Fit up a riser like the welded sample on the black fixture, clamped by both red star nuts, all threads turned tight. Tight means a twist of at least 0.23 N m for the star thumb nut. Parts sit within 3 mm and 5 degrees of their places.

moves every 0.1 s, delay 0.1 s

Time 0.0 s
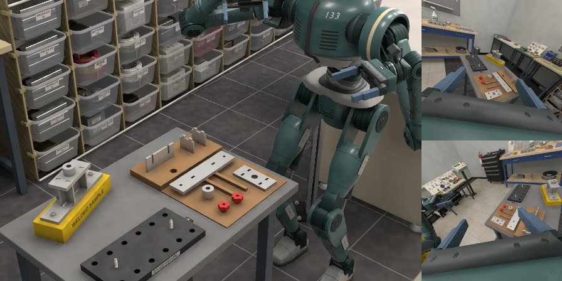C532 R526684709501536407400505501110e482719789 L587702635405518473472497596110e660762670

hold
R500497500 L500497500
R500490500e500490499 L500490500e500490499
R500482500e500482500 L500483500e500482501
R500479500e500479501 L500480500e500479502
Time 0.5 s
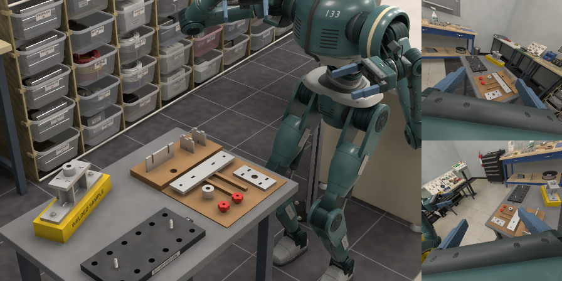C532 R526681709501536407400505501110e482717788 L587699635405518473472497596110e660760669

R500483500e500482502 L500482500e500482503
R500489500e500489502 L500489500e500488502
hold
hold
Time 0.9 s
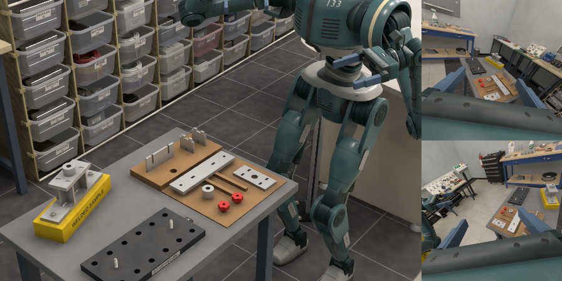C532 R526674709501536407400505501110e482709789 L587693635405518473472497596110e660752670

hold
L500499500
hold
hold
B501502499
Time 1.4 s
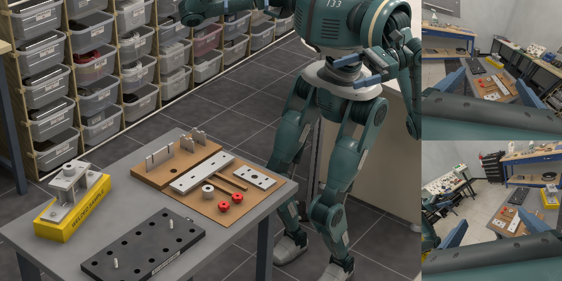C532 R526674709501536407400505501110e482709789 L587692635405518473472497596110e660752670

B501505498
B502508497
B503510496
B503512494
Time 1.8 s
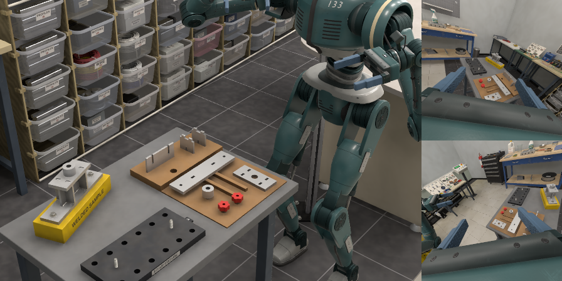C532 R527674707501536407400505501110e483709788 L588692633405518474473497596110e661752668

B504514493
B505517493
B505519492
B506521490
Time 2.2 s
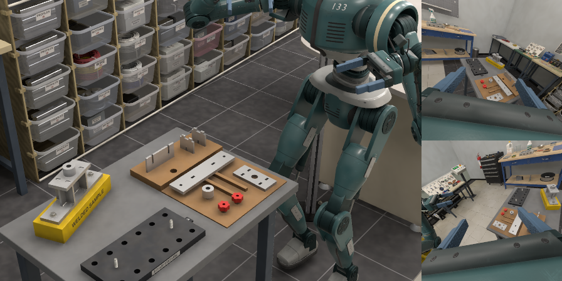C532 R529674703499536407400505504110e486709784 L588692627405518476475497597110e662752661

B507524489
B507526489
B507527488
B508529487
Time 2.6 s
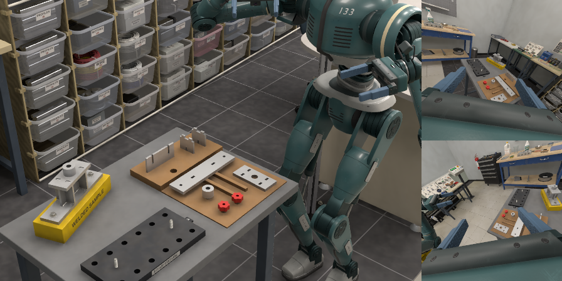C532 R532674695495536407400505507110e492709779 L589693618404518479478497598110e664752650

B509531486
B510532486
B510533485
B510535484
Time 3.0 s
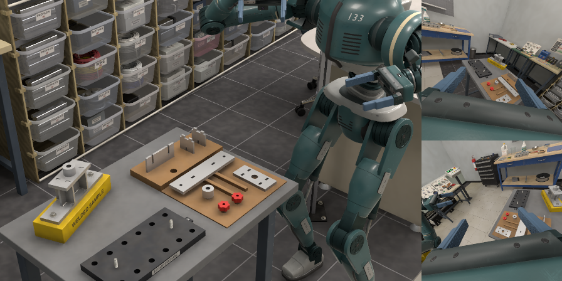C532 R536674685491536407401505511110e500709771 L589692606403518483482497598110e666752635

B510536484
B510537484
B511537483
B511538483
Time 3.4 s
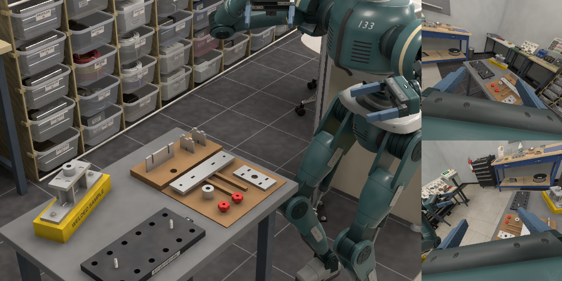C532 R540674674487536408401505516110e508709761 L590692592402518488487497599110e667752617

B511539483
B511539483
B511539483
B511539483
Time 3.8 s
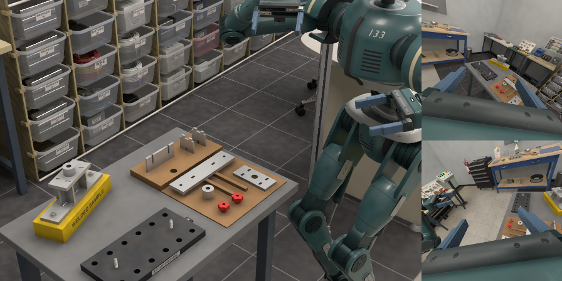C532 R544674662482536408403505522110e517709751 L589692577402518493493497600110e667752598

B511538482
B511538482
B511538483
B511537484
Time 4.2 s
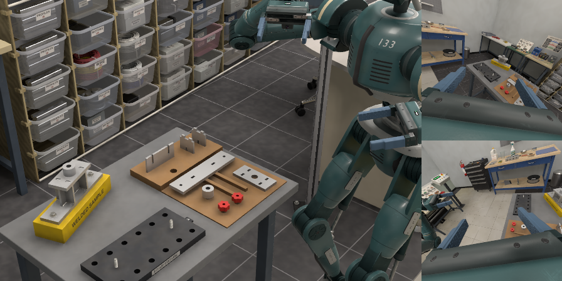C532 R547674650477536410404505527110e524709740 L587692563402518499498497600110e667752579

B511536484
B510535484
B509534485
B509533486
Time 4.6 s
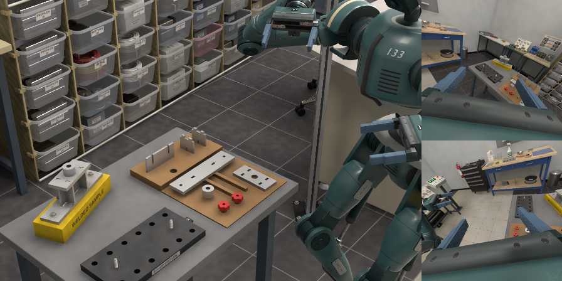C532 R549674638472536411405505532110e531709729 L585692549402518504503497600110e665752561

B509531486
B509529487
B508528488
B507526488
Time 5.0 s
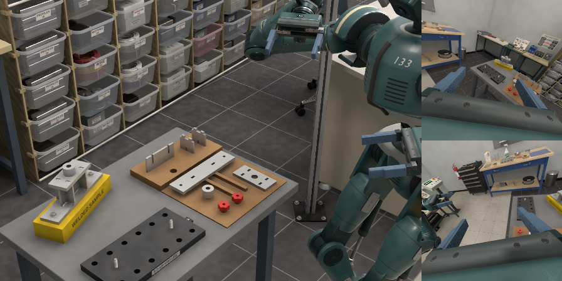C532 R551674628469536412407505536110e537709719 L582692537402518508507497600110e663752546

B507524489
B506522490
B506520491
B505518492
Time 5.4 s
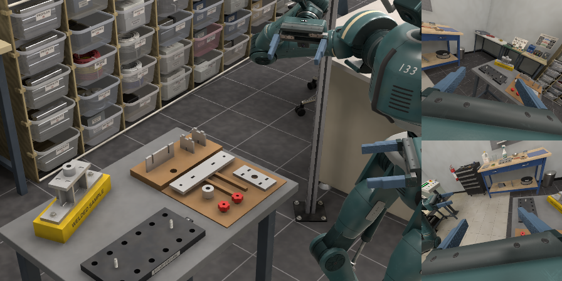C532 R551674620466536413408505539110e541709712 L580692529402518511511497599110e661752534

B504515493
B503513494
B503511496
B502508497
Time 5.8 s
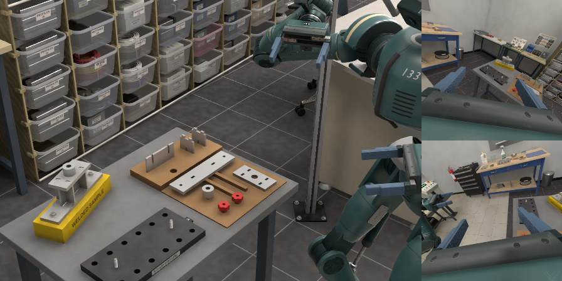C532 R552674615464536414409505541110e543709707 L579692523403518513513497599110e660752527

B502505497
B501503498
hold
B502503498
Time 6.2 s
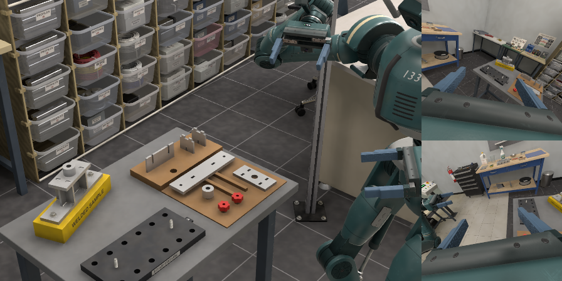C532 R552674614463536414409505541110e544709705 L578692522403518514513497599110e659752524

B505506495
B507509492
B509512489
B512515486
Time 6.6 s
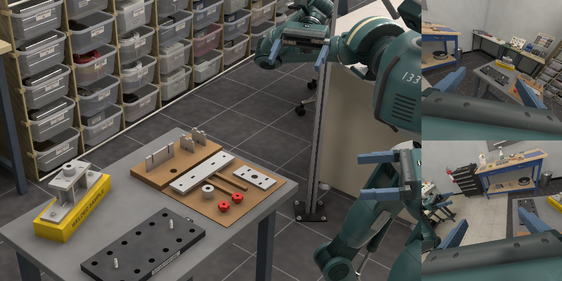C532 R550674612462536415410505543110e544709703 L575692519403518515515497599110e657752521

B514518484
B516520481
B518523479
B520525476
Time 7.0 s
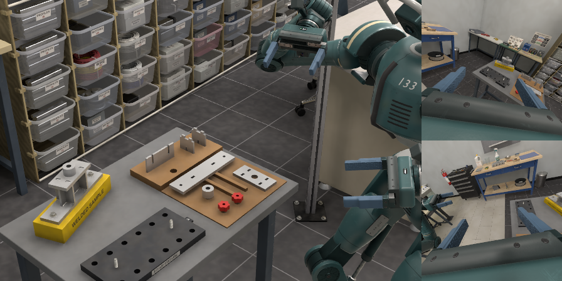C532 R546674607457536417412505548110e545709699 L566692513404518521520497598110e648752511

B522527474
B524529473
B525531471
B527533469
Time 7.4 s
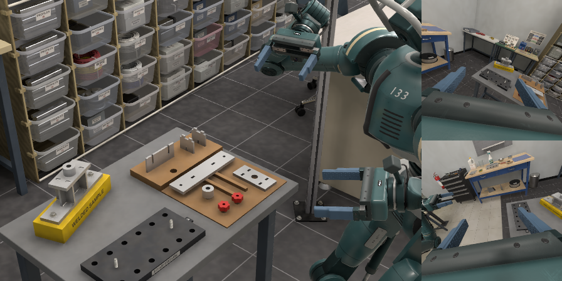C532 R539674600451536421416505555110e545709692 L551692505406518528528497596110e634752497

B528534468
B529535467
B529536466
B530537466
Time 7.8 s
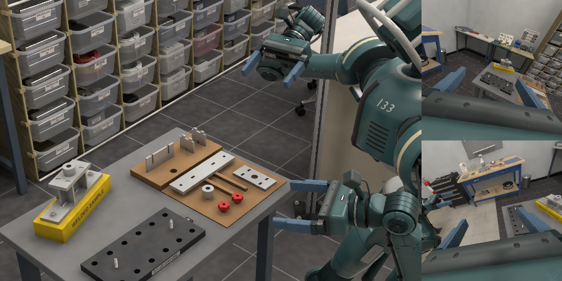C532 R530674592443536426422505563110e545709684 L532692497409518538538497592110e614752480

B531538465
B531538465
B530537465
B530536465
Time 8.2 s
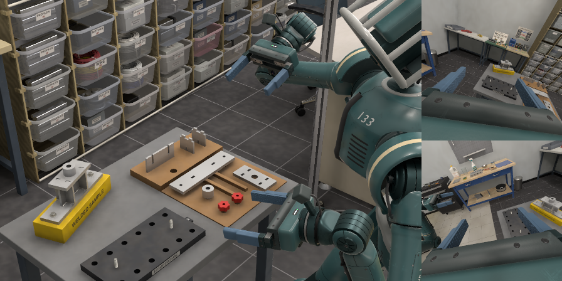C532 R519674585435536433430505571110e544709674 L511693489414518547548497588110e590752464

B530536466
B529536467
B528535467
B527533468
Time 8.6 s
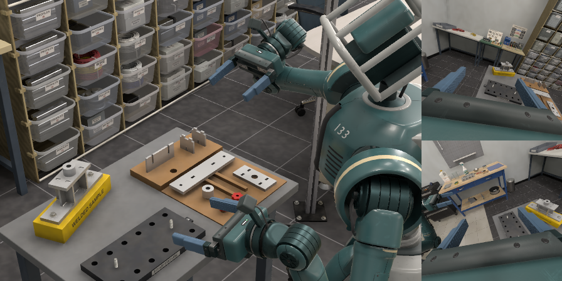C532 R508674579428536440437505578110e543709665 L490693485419518556557497582110e566752451

B526532470
B525530472
B523528474
B521526476
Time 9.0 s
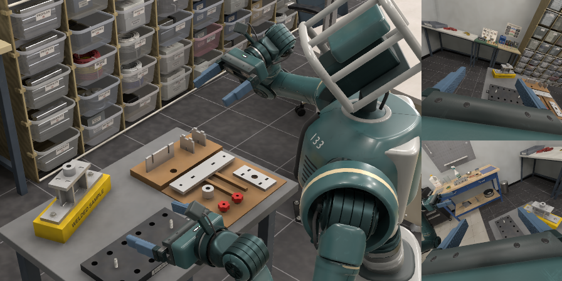C532 R498674575423536447445505583110e540709657 L471693483425518563564497577110e543752442

B519524478
B517522480
B515519483
B512516485
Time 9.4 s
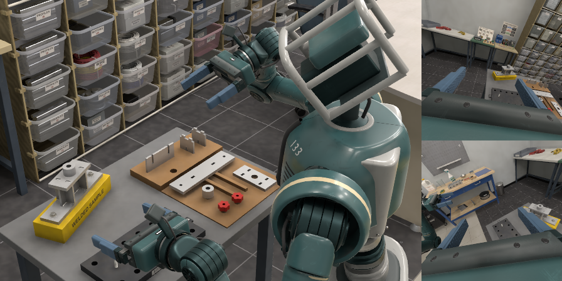C532 R490674572420536452451505587110e538709651 L457693482429518568569497572110e526752437

B510513488
B508510490
B506507493
B503504496
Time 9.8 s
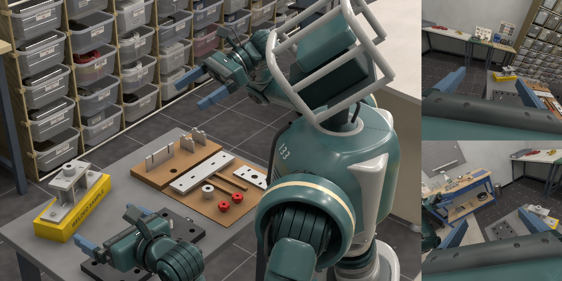C532 R486674571418536455454505588110e536709648 L450693482432518571572497570110e516752435

hold
hold
hold
hold
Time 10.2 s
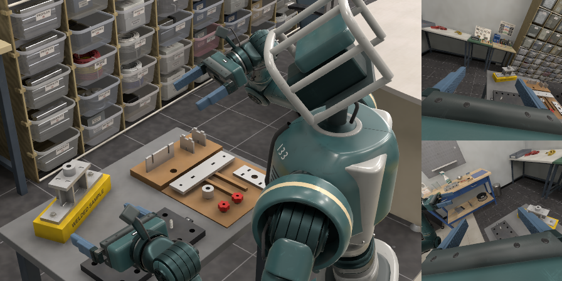C532 R486674571418536455454505589110e536709648 L450692483432518571572497570110e514752434

hold
R500501500
R498504502501499499500
R495510505503498497500
R493516508504497495500
R491521511505495493500
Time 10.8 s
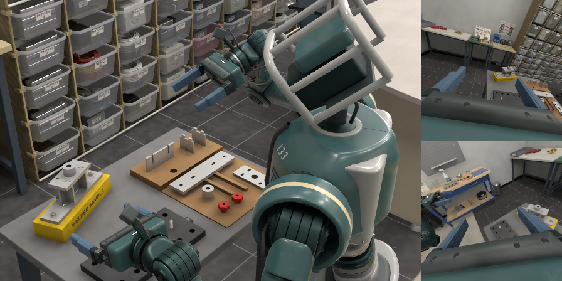C532 R485676572419538455453504588110e537710648 L450692483432518571572497570110e514752434

R490526514506493492500e517508506
R489532516506492491500e521509508
R490537519505491491500e523510507
R492541522504489491500e527511507
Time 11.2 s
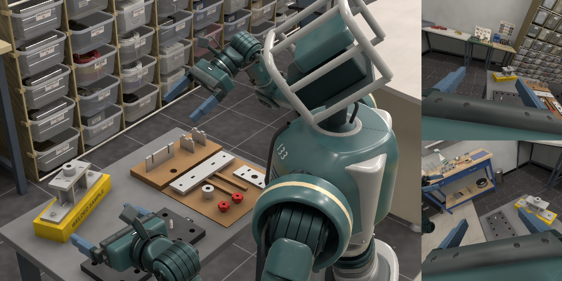C532 R480688578429552451445503583110e544714650 L450692483432518571572497569110e515752434

R493543525503489491500e527509506
R495546528501489492500e530507506
R498548530500489493500e531505506
R501549533499490495500e532503505
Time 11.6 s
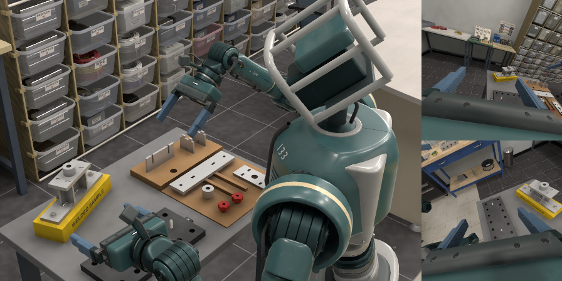C532 R477707589446562443432508573110e557718653 L450692482432518571572497569110e514752434

R504550536497491497500e533500505
R506550538497493498500e532497505
R509548540498495500500e530494504
R512546542499497502500e528492503
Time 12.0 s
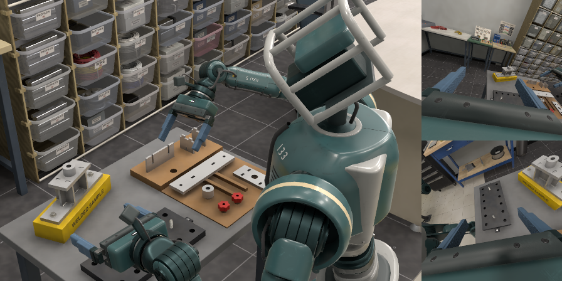C532 R478729605458563434423515563110e571718656 L450692483432518571572497569110e514752434

R515544543500499503500e526491502
R517541543501501503500e523489502
R518537542503502503500e520488502
R519533540504502503500e516488502
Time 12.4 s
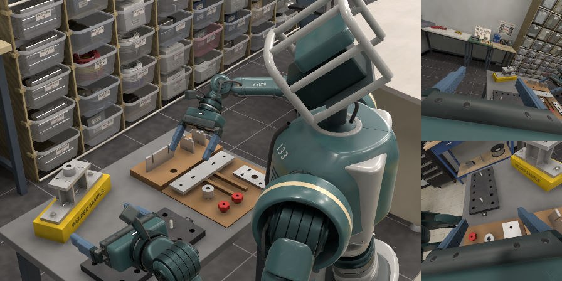C532 R484748624457560433422512561110e582714657 L450692483432518571572497569110e515752434

R519529537505502503500e514489501
R518524534505502503500e511489501
R516519529505501502500e508489501
R513515522505501501500
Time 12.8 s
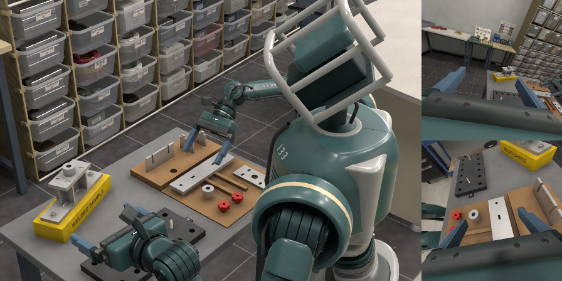C532 R492761641452562438423505564110e589709657 L450692483432518571572497569110e514752434

R509510516504501501500
R506505509
R502502504
hold
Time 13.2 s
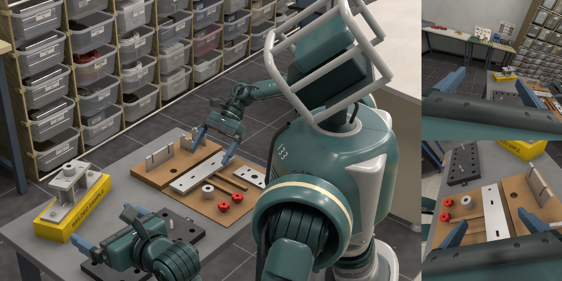C532 R496766648450564442424500565110e591707657 L450692483432518571572497570110e514752434

hold
hold
R498501498500500500460
R496502496500500501460
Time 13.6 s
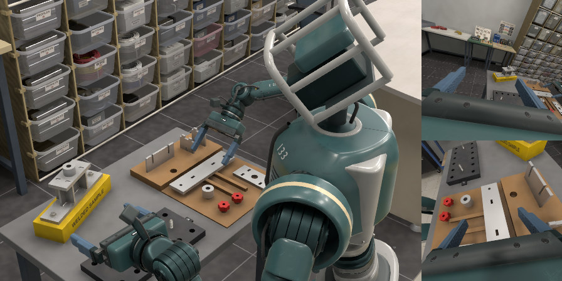C532 R496766648450564442424500565110e591707657 L450692483432518571572497570110e514752434

R496503496500500501460
R496503496500500500464
R496503496
R496503496
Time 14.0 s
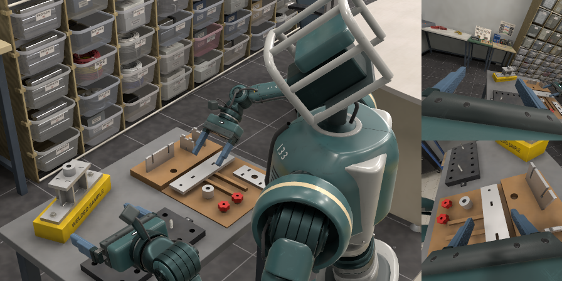C532 R494767646450564442424500565077e590709657 L450692483432518571572497570110e514752434

R496503497
R496503496
R496505496501500501500
R496507496
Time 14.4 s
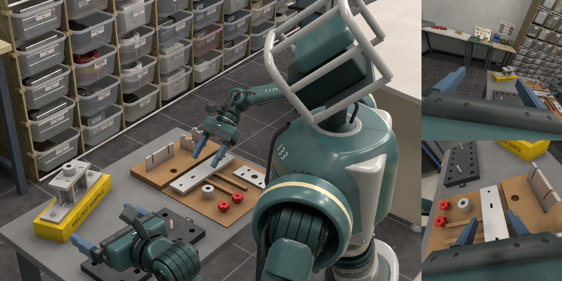C532 R492769645450564442424499565063e589711657 L450692483432518571572497570110e514752434

R498509497500500500500
R499511499
R499512500
R500511500
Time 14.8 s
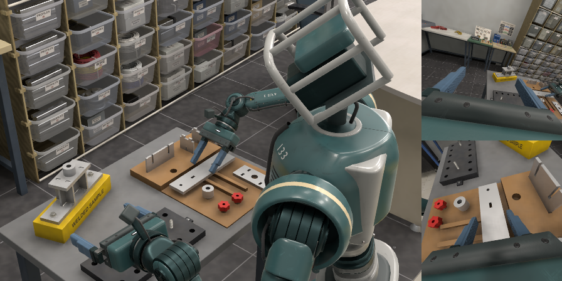C532 R491773644449564442424499565063e588714656 L450692483432518571572497570110e514752434

R500507500
hold
hold
hold
R500500500500500500460
